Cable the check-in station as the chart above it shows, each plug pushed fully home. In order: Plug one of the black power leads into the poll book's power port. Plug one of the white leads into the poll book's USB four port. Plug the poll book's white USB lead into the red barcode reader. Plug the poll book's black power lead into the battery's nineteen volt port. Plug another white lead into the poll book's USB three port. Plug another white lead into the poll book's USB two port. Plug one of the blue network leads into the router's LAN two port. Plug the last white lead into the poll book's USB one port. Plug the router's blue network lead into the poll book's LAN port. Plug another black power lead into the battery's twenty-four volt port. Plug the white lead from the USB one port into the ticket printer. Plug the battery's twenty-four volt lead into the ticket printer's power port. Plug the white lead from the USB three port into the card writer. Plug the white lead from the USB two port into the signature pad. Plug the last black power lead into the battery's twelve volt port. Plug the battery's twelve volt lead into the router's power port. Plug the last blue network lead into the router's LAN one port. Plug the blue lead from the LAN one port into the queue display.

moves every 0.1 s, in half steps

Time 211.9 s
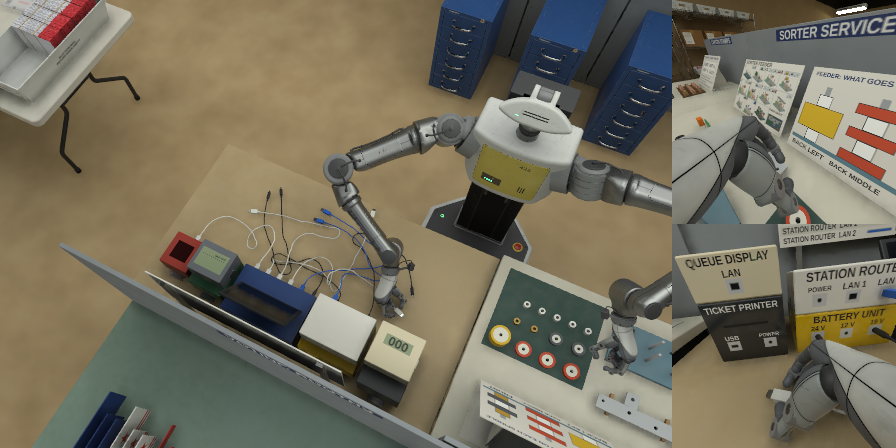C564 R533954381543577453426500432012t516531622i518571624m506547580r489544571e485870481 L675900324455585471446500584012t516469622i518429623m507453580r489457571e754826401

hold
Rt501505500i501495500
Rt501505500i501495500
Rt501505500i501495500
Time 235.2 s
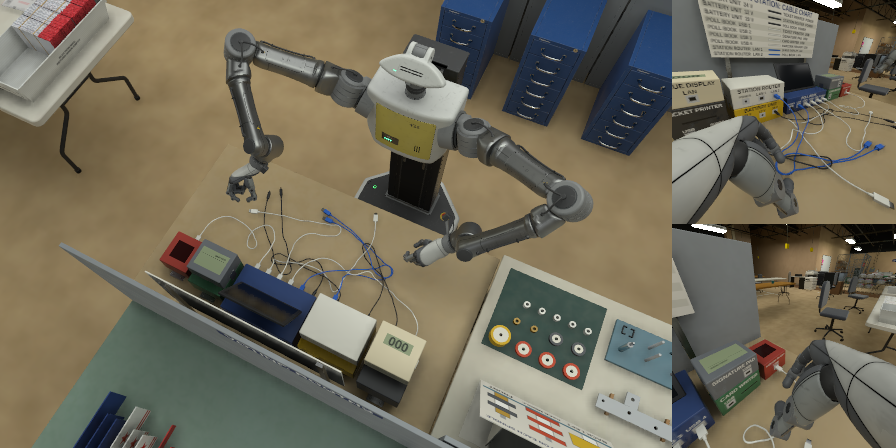C564 R397903472498584446400500505010t517532622i518570623m507547580r489543571e407821569 L543926431461580546576500565013t516470622i518429623m507453580r489457571e648827422

R439476542501484502500 L425544593504562503500
R454480534501488502500 L427548592504562503500
R474486519 L427550592505562502500
R490494507500498500500 L428550591505562502500
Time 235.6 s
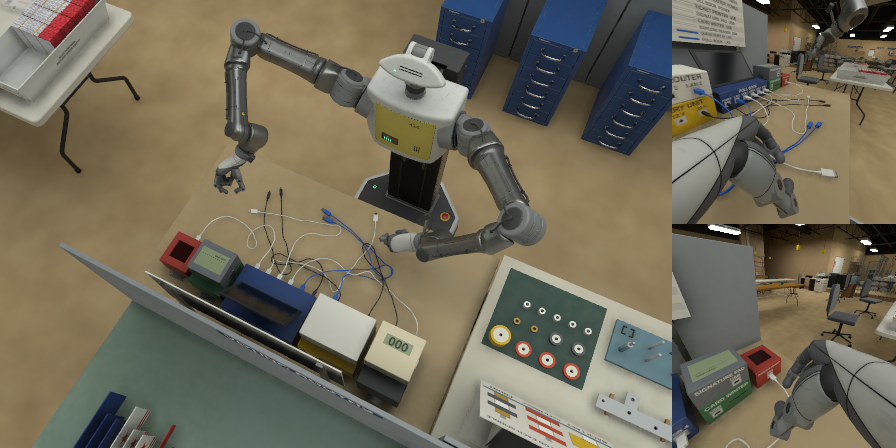C564 R388900478501585447400500497010t517532622i518570623m507547580r489543571e409826586 L528936451485578561597500524013t516470622i518429623m507453580r489457571e613830407

R501498502 L435550582503556501500
L443546571503548501500
L455538560501530502500
L467528548500514500500
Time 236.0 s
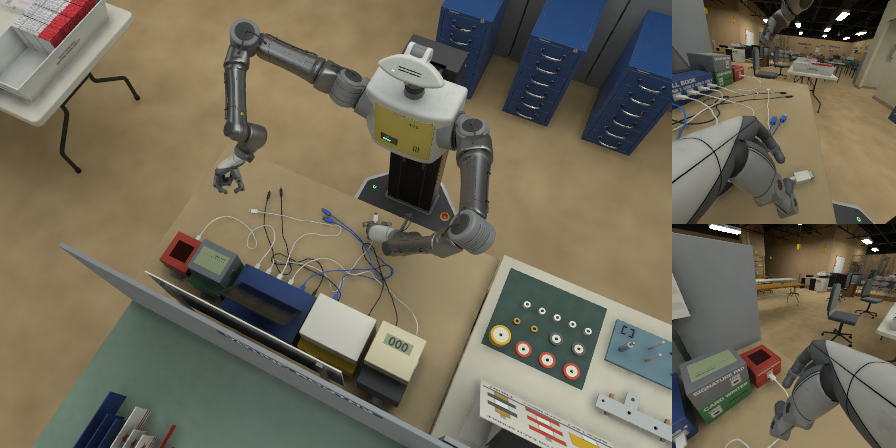C564 R388900478501585447400500497010t517532622i518570623m507547580r489543571e409827586 L517946466504576564600500494013t516470622i518429623m507453580r489457571e580836405

L485514526
L498504508498500501500
hold
hold
